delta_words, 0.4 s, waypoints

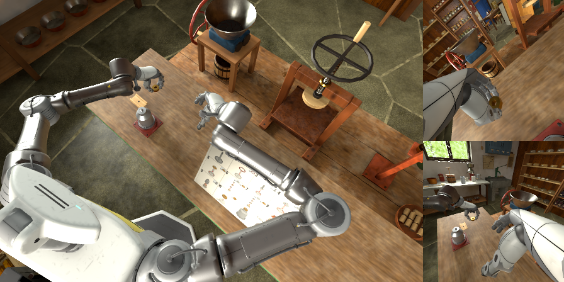R -44 812 477, -50 87 1, 1 0 100, 85, tips 10 0 134, 26 102 136, 7 101 135, -11 44 71. L -265 1013 738, 0 100 1, -75 1 -66, 26, tips 15 -29 134, 26 -70 135, 5 -71 135, -11 -46 61. Base. Camera 1155, 0 91 41, 100 0 0

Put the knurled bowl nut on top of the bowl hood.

R right 0 tipaway 0 open 1t500500500i500501500m500500500r499500499 L left 89 up 50 near 100 ccw 21 close 15t501467488i497516495m500517493r500500500 B500500500
